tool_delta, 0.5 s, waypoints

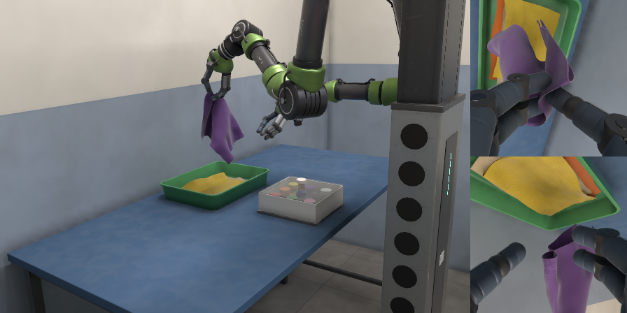R 90 340 1616, -72 67 -16, 29 9 -95, 41, tips 0 -29 145, 12 28 146, -12 29 146. L -79 192 1517, -25 95 18, -84 -31 45, 0, tips 0 6 143, 12 -6 145, -12 -6 145. Base. Camera 555, -1 26 97, 100 3 0

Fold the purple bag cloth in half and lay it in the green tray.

R476520492521491497504t500497500i500502500m500502501 L500500500501500500500t500483490i500514493m500514493 B500500500
